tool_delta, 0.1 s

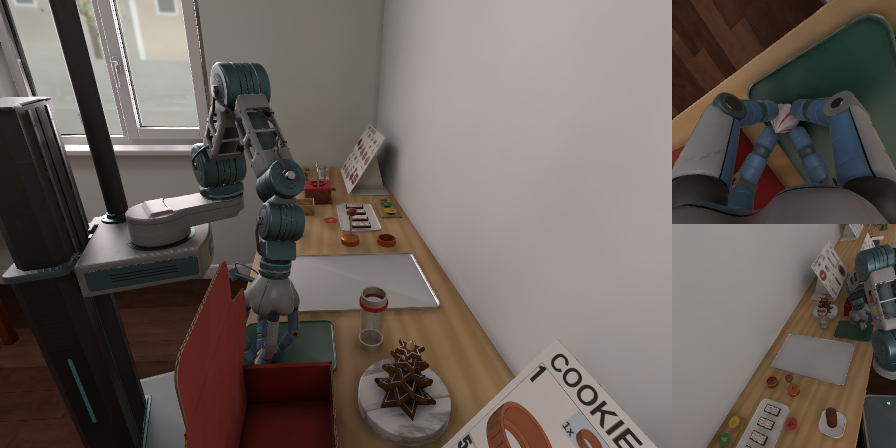R -133 511 509, -14 95 -27, 94 21 27, 24, tips 0 -21 158, 23 0 158, 0 22 158, -21 0 158. Base. Camera 540, 1 42 91, 100 -2 0

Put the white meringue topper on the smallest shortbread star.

R505505498500500500485t500504499i495500498m500493498r506500498 B500500500
